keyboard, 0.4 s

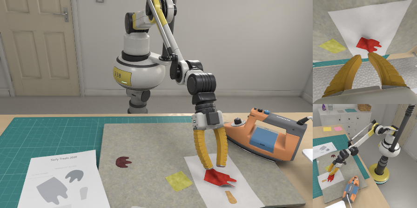R 211 503 535, 18 77 -62, 96 0 28, 22. Camera 1473, 3 48 87, 100 -6 0

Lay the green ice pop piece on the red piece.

> a56 w2 e15 x1
